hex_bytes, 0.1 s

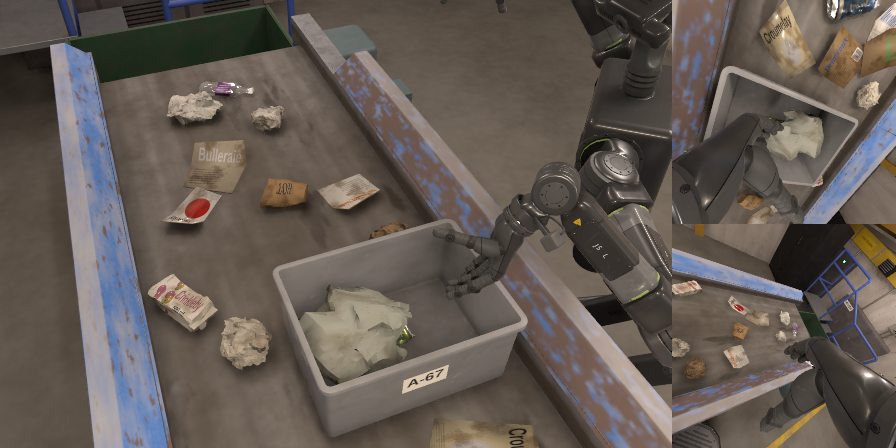R 270 548 1195, 0 100 0, -91 0 41, 96, tips 15 -12 123, 21 106 124, 4 106 125, -13 107 122, -28 104 102. L 181 786 699, -95 31 4, -31 -94 15, 96, tips 6 24 117, 21 -105 124, 4 -107 125, -12 -107 122, -31 -112 97. Camera 1085, 0 70 72, 100 1 0

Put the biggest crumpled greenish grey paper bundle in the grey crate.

80080080080080080000080080080080080080080080080080080080080080080080D80D7FF800800800000800800800800800800800800800800800800800800800
